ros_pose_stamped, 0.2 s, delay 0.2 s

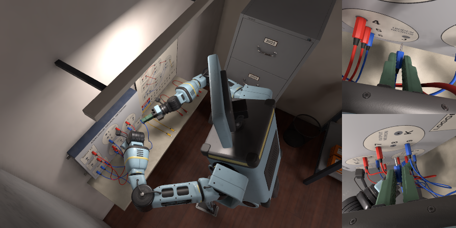R 588 47 227, 58 76 -28, -2 -33 -95, 11. L 631 198 155, 49 -4 -87, -9 -100 0, 11. Base. Camera 151 576 1346, 24 -48 -84, -89 -45 1
right_pose: {position: {x: 0.5885, y: 0.0471, z: 0.2265}, orientation: {x: -0.777, y: 0.187, z: -0.242, w: 0.550}}
right_gripper: {position: 0.0115}
left_pose: {position: {x: 0.6312, y: 0.1977, z: 0.1550}, orientation: {x: 0.966, y: -0.041, z: 0.256, w: 0.010}}
left_gripper: {position: 0.0115}
base: {forward: 0.0000, left: 0.0000, turn_left: 0.000}

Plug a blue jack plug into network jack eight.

right_pose: {position: {x: 0.5889, y: 0.0468, z: 0.2267}, orientation: {x: -0.777, y: 0.187, z: -0.243, w: 0.550}}
right_gripper: {position: 0.0005}
left_pose: {position: {x: 0.6434, y: 0.1925, z: 0.1440}, orientation: {x: 0.971, y: -0.047, z: 0.233, w: 0.010}}
left_gripper: {position: 0.0002}
base: {forward: 0.0000, left: -0.0001, turn_left: 0.000}
